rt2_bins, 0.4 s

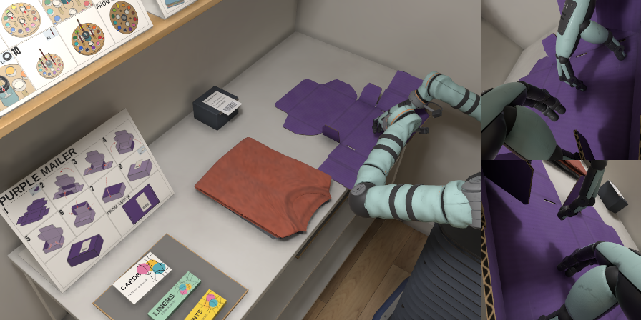R 485 -176 14, 1 0 -100, 74 68 1, 67, tips 13 0 105, 18 78 106, 3 81 105. L 469 -67 52, 6 -4 -100, -82 56 -7, 54, tips 12 -6 104, 18 -73 105, 3 -73 105. Base. Camera -23 1058 1140, 49 -48 -72, -70 -71 0

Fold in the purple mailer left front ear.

0 128 128 128 128 128 128 41 128 127 128 128 128 128 128 128 128 128 187 130 133 125 119 90 128 127 128 128 129 128 128 128 128 128 128 128
